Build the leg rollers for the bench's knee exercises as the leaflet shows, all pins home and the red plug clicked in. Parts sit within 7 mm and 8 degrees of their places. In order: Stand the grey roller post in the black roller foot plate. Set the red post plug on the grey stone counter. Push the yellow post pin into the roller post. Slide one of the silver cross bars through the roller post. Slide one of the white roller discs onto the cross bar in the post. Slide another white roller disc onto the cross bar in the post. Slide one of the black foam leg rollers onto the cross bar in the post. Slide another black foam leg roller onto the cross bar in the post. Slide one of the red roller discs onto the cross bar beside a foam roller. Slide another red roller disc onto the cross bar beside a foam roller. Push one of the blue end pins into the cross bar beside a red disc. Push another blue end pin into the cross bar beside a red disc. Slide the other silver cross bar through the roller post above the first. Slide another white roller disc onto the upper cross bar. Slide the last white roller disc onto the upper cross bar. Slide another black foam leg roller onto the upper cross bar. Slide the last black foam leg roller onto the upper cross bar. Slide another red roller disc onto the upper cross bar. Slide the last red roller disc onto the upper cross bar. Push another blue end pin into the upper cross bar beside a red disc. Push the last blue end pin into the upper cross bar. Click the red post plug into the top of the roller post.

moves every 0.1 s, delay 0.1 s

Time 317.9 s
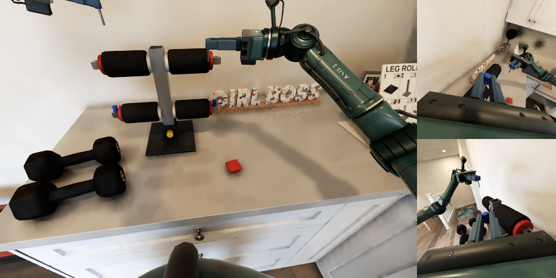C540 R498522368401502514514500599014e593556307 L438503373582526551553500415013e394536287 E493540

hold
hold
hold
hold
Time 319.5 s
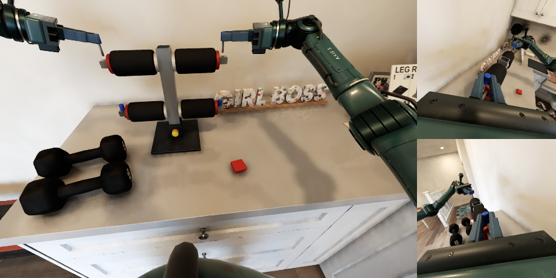C540 R508521389401505516516499599014e581547313 L426522380582527550552500414013e394542287 E493540

hold
hold
L501499500
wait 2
L501500501
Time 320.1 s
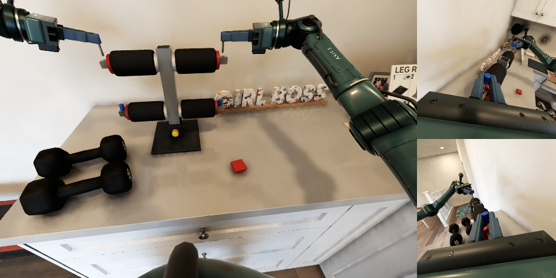C540 R508521389401505516516499599014e581547313 L426522380582527550552500415013e394542287 E493540

hold
L500500500
R500502500500500501500 L500502499
R500505500 L500505499500500499500
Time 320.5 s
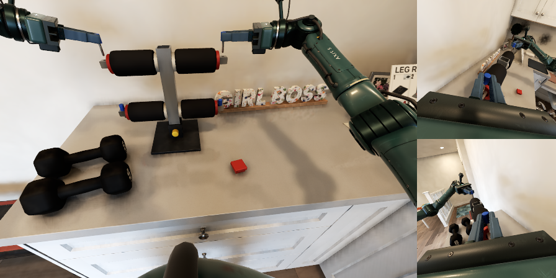C540 R508521389401505516516499599014e581547313 L426522380582527550552500414013e394541287 E493540

R500507500501500501500 L500508499
R500508500 L500509500
R500508500 L500508500
R501508500 L501507500
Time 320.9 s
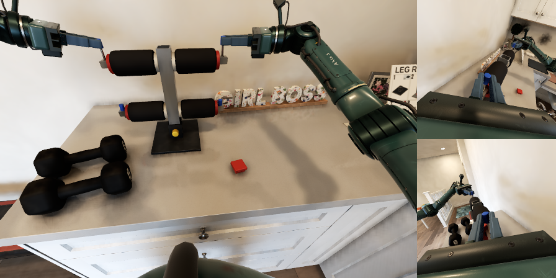C540 R508524389401503516516498599014e581550313 L426526380582526550552500415013e393544286 E493540

R500506501 L500506500
R500504501 L500503500
hold
hold
hold
